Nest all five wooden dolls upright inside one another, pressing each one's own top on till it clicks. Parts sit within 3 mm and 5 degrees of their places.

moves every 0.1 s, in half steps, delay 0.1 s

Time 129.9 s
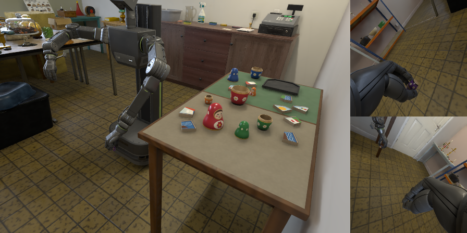C531 R314623557500600500519500402000t512536604i518543605m503542605r490542603l477544592e317564652 L424683465500600500589500545015t513476605i520448606m506448606r492466551l482466546e484577486

R501448502e499452498 L500450500e500452500
R501434502e500444500 L500436500e499440498
R501432502e500442500 L501432502e499434498
R501436502e499442498 L501434502e499436498
R501440502e499444498 L501440502e500442500
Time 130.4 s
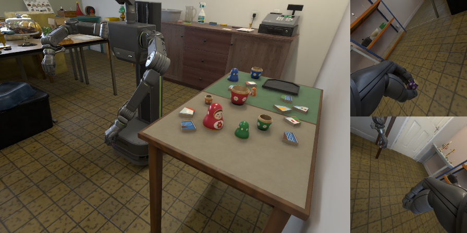C531 R314613557500600500519500402000t512536604i518543605m503542605r490542603l477544592e317554652 L424673465500600500589500545015t513476605i520448606m506448606r492466551l482466546e484566486

R503440500e499444498 L500440500e500442500
R503442500e499444498 L500442500e498446501
R503438500e499440498 L501438502e497440500
R501438502e498438497 L501438502e497440500
R501438502e498436497 L501438502e497440500
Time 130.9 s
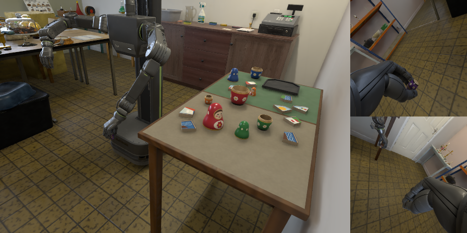C531 R314602557500600500519500402000t512536604i518543605m503542605r490542603l477544592e317543652 L424661465500600500589500545015t513476605i520448606m506448606r492466551l482466546e484554486

R501436502e499438498 L501438502e500440500
R501440502e499440498 L503440500e500442500
R501442502e498442497 L503442500e500444500
R501444502e498442497 L502444499e498446501
R501440502e498440497 L500440500e497442500
